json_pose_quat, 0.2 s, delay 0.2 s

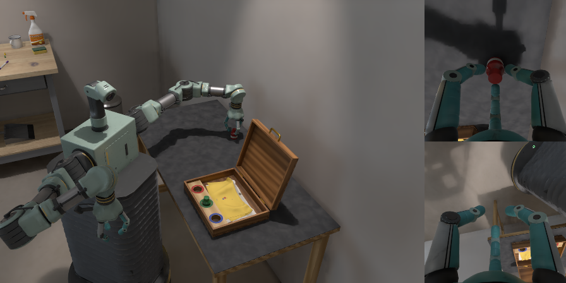R 329 -340 221, 0 0 -100, -9 100 0, 42, tips 0 -29 147, 25 15 147, -25 15 147. L 353 696 55, 0 0 -100, 33 94 0, 42, tips 0 29 146, 25 -14 146, -25 -14 146. Base. Camera 1006 -1011 1217, -35 75 -56, 90 44 3
{"right": {"position": [0.329, -0.340, 0.221], "rotation": [0.001, -0.046, 0.999, -0.001], "gripper": 0.042, "thumb": [0.000, -0.029, 0.147], "index": [0.025, 0.015, 0.147], "middle": [-0.025, 0.015, 0.147]}, "left": {"position": [0.353, 0.696, 0.055], "rotation": [0.001, 0.169, 0.986, 0.001], "gripper": 0.042, "thumb": [0.000, 0.029, 0.146], "index": [0.025, -0.014, 0.146], "middle": [-0.025, -0.014, 0.146]}, "base": [0.000, 0.000, 0.000]}

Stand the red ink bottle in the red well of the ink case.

{"right": {"position": [0.329, -0.339, 0.221], "index": [0.026, 0.015, 0.147]}, "left": {"position": [0.352, 0.696, 0.056], "gripper": 0.033, "thumb": [0.000, 0.025, 0.146], "index": [0.021, -0.012, 0.146], "middle": [-0.021, -0.012, 0.146]}}
